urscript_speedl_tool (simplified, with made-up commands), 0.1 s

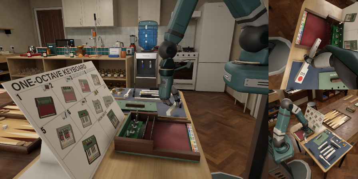R 168 262 683, 40 80 45, -54 60 -59, 0, tips 51 55 113, 21 51 123, 5 40 64. Base. Camera 341, 0 28 96, 100 1 0

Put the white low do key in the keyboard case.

speedl(in_tool([0.173, 0.141, -0.124, 0.01, 0.75, 0.98]), a=5)
rq_move(255)
set_thumb([0.000, 0.000, 0.000])
set_index([0.000, 0.000, 0.000])
set_middle([0.000, 0.000, 0.000])
set_base([0.000, 0.000, 0.00])
